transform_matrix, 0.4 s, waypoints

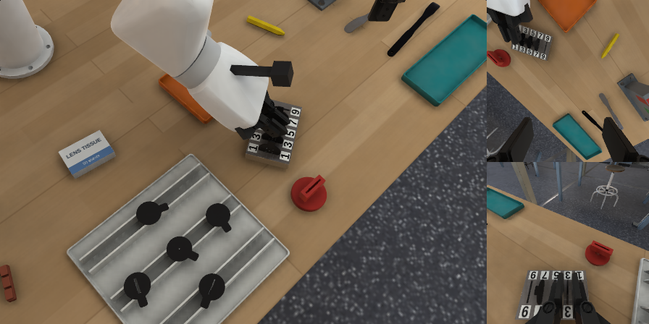R 482 -71 80, 60 48 -64, 63 -78 0, 11. L 445 129 219, 1 -4 -100, -84 54 -3, 89. Camera 712 -358 668, -30 31 -90, 60 79 7
right matrix: 0.503 0.627 0.595 0.482 0.403 -0.779 0.480 -0.071 0.764 -0.001 -0.645 0.080; gripper: 0.011
left matrix: -0.543 -0.840 0.008 0.445 -0.839 0.542 -0.039 0.129 0.028 -0.028 -0.999 0.219; gripper: 0.089

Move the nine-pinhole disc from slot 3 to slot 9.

right matrix: 0.503 0.625 0.597 0.482 0.402 -0.780 0.479 -0.071 0.765 -0.001 -0.644 0.069; gripper: 0.000
left matrix: -0.543 -0.840 0.008 0.445 -0.840 0.542 -0.039 0.129 0.028 -0.028 -0.999 0.219
